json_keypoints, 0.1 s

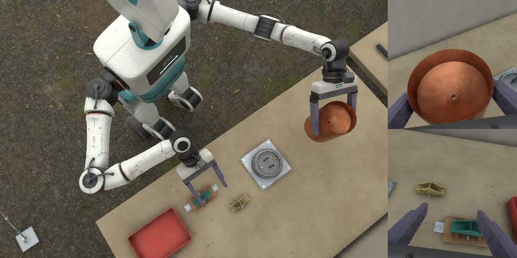R 571 -248 920, 73 -19 -66, -25 -97 0, 96. L 742 183 1049, 64 -46 -62, -58 -82 0, 115. Base. Camera 522 -301 1927, -15 19 -97, 76 65 0
{"right": {"points": [484.1, -225.0, 999.0, 586.3, -191.4, 920.2, 556.6, -304.0, 919.7]}, "left": {"points": [664.9, 238.0, 1122.8, 702.9, 128.1, 1049.0, 780.9, 238.7, 1048.6]}, "base": [0.0, 0.0, 0.000]}

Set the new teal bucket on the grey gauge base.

{"right": {"points": [448.1, -246.1, 999.7, 548.1, -212.3, 918.1, 517.9, -324.8, 917.7]}, "left": {"points": [664.4, 237.8, 1123.9, 706.6, 133.4, 1050.2, 776.7, 233.2, 1049.9]}, "base": [-0.1, 0.0, 0.000]}
